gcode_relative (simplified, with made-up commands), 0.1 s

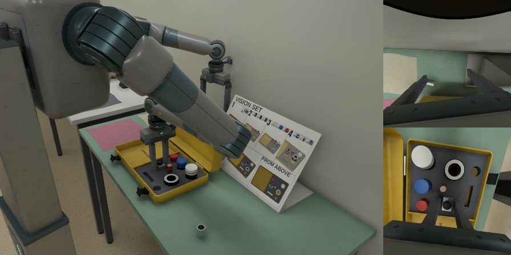R 357 -10 45, 0 0 -100, -98 19 0, 40. L 723 29 176, 0 0 -100, 0 -100 0, 128. Base. Camera -258 -808 743, 62 63 -47, 71 -70 1

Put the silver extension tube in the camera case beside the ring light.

T1 G91 G1 X0.0 Y0.0 Z6.0
